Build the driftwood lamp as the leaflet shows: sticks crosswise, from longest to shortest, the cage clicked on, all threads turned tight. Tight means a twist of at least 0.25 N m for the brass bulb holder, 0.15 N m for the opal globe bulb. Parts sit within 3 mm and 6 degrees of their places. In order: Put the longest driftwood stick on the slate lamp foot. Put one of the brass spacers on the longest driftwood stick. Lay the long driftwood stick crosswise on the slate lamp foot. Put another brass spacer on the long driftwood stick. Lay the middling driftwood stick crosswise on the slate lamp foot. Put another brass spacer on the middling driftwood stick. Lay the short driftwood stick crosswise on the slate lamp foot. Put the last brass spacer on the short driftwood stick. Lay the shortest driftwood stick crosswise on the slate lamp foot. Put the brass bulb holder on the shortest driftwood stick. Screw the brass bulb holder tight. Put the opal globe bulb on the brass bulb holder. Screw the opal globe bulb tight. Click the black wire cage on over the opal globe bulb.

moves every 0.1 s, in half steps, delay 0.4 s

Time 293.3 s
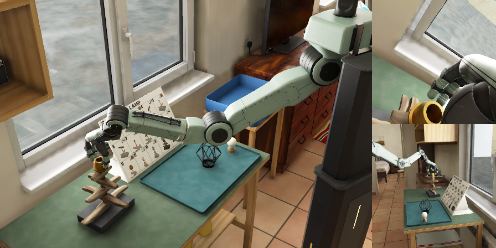C531 R419734565500600501425500566054t519520649i531593650m508593650r487548580e527696560

R501500502497430499500
R499500503497430499500
R498500501497430499500
R500500500497430499500
R500498500498436501500
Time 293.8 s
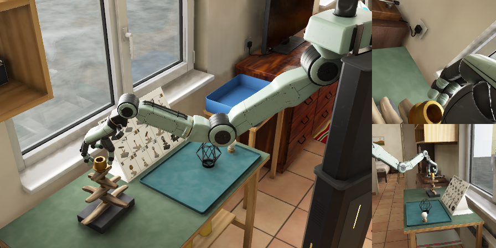C531 R419734565500600501400500504054t519520649i531593650m508593650r487548580e531703570

R501498502498444501500
R501498502497450499500t500502500i500498500m500497500
R501498502497458499500t500505500i500495500m500495500
R500498500499468498500i500495500m500495500
R500500500499484498500t500505500i500495500m500495500
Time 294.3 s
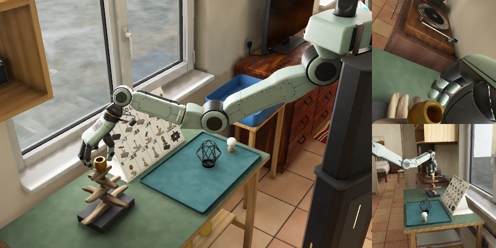C531 R419734565500600501418500442054t519520649i531593650m508593650r487548580e525693579

R500498500t500504500i500495500m500495500
Rt500499500i500495500m500495500
Rt500501500i500499500m500499500
R500500500500504500500t501513498i499495499m499494498r500500498
R501500502500514500500t502525494i499490497m499490496r500500496
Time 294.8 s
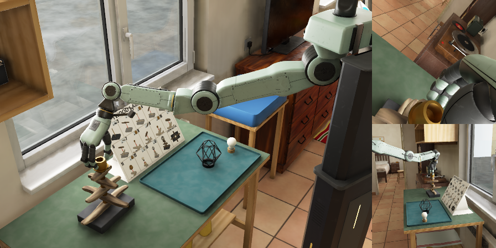C531 R419734565500600500443500418045t519524649i531588650m508587650r487548580e517677583

R501498502500526500500t503532491i499486497m499486495
R500498500500532500500i499486497m500486495r500500496
R500498500501530502500t505531491i498485496m499483494r500500497
R498498501501518502500t507531491r500500497
Rt509531491r500500497
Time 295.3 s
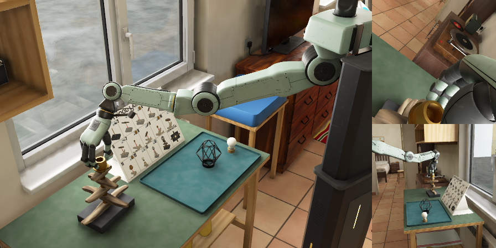C531 R419734565500600500439500421040t519526649i531585650m508585650r487549578e519680583

hold
Rt511531491r500501497
R498498501500504500500
R498498501500508500500t511531491r500501497
R498498501500514500500
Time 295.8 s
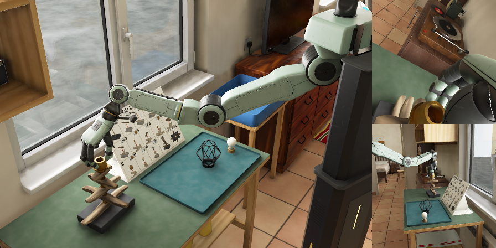C531 R419734565500600500425500434039t514527648i532583650m508586650r487549573e523690581

R499498503500516500500t511531491r500501498
R499498503500514500500
hold
Rt511531491r500501499
hold
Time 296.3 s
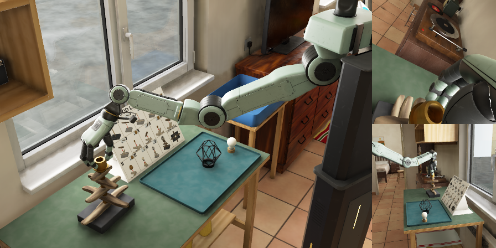C531 R419734565500600500422500437039t516527648i532583650m508586650r487550569e524691580

hold
R498498501500510500500
R500498500500516500500
R500498500500516500500
R500498500500514500500
R500498500501510502500
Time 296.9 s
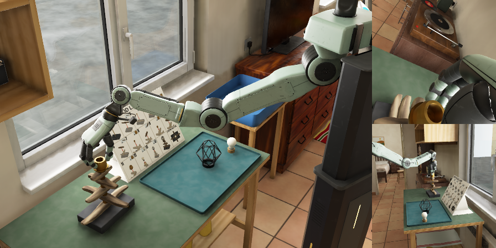C531 R419734565500600500419500441039t517527648i532584650m508586650r487551567e525693580

hold
Rt511531491i497485496
hold
Rt509524494i497489497m500487496
Rt503508499i499496499m500496499
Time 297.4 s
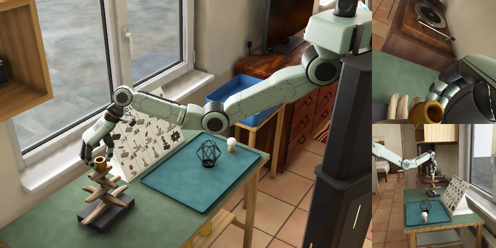C531 R419734565500600500413500450039t518527648i532584650m508585650r487551567e527696578

Rt500499500i501500500m500501500
Ri500501500
Ri500501500m500501500
Rt501500500i500501500
Rt500498500i500503500m500503500
Rt501494500i500507500m500506500r500499504
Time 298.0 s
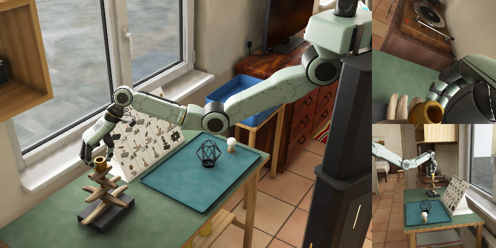C531 R419734565500600500413500451042t517524649i532584650m508587650r487551567e527696578

Rt501492500i499509500m500507500r500499506
Rt502495500i499506500r500499507
Ri499502500r500499507
Rt501501500r500499506
Rr500499505
hold
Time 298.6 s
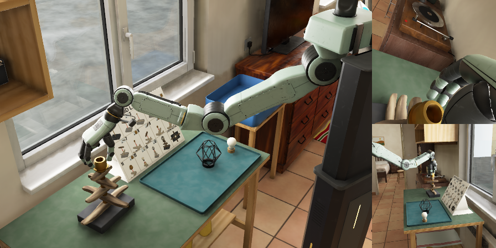C531 R419734565500600500413500452054t518519649i532592650m508593650r487550570e527696578

Rr500499501
hold
hold
hold
hold
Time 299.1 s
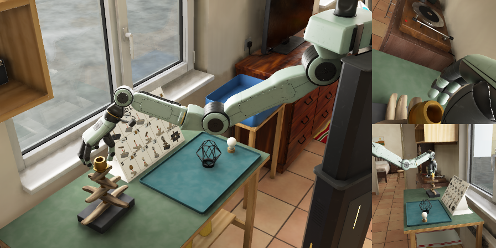C531 R419734565500600500413500451057t519518649i531594650m508595650r487548579e527696578

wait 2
R502486499
R506472503499502498500t500498500i500502500m500501499
R525462520499506498500
R549460541500510500500t500499500m500501500
R569472558502512499500
R580486565501514497500
R584496568499516498500
R581502567499516498500
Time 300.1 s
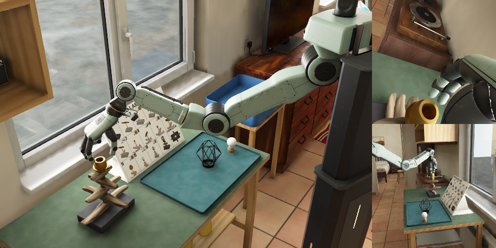C531 R423728568500600500411500454060t519517649i531596650m508596649r487548579e528697579

R582508568500516496500
R584514568500516496500
R584520568501516497500
R581524567501518497500
R580528565501518497500
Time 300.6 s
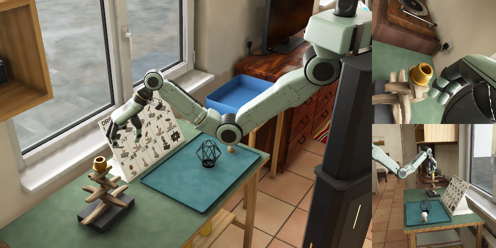C531 R444725586499600500405499467060t519517649i531596650m508596650r487548579e541713585

R580532565501516497500
R580534565501516497500
R580534565501516497500
R580532565499516498500
R580532565499516498500
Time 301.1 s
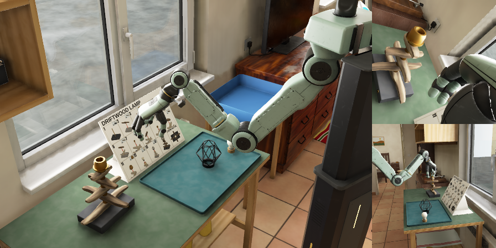C531 R467730604499600500401499483060t519517649i531596650m508596650r487548579e558725591

R580534565501516497500
R579534563501516497500
R579532563501516497500
R578532566501516497500
R578534566501516497500
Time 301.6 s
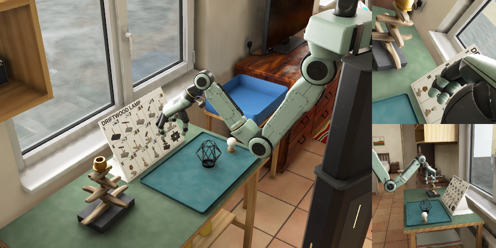C531 R486738621499600499400499497060t519517649i531596650m508596650r487548579e576733593

R579532563502516499500
R579532563502516499500
R579532563501516497500
R577532564501516497500
R577532564502516499500
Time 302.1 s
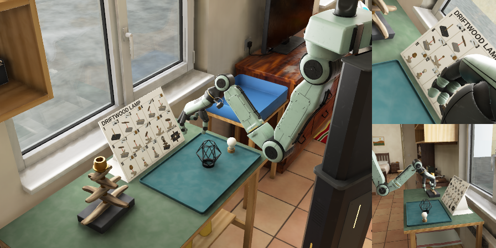C531 R510748640500600499401500514060t519517649i531596650m508596650r487548579e591738592

R579532563502516499500
R579532563502516499500
R577532564501518497500
R577532564501516497500
R574530562502516499500
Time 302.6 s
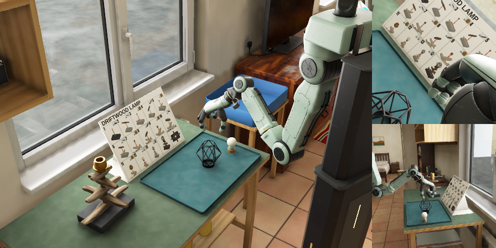C531 R530756656500600499404500527060t519517649i531596650m508596650r487548579e601740590

R568526556502514499500
R550520541502510499500
R531512526501508497500
R514506513
hold
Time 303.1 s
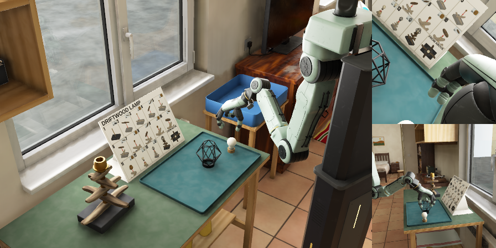C531 R553765675500600499410500543060t519517649i531596650m508596650r487548579e606740591

hold
hold
R495506491
R489518481
R483532466
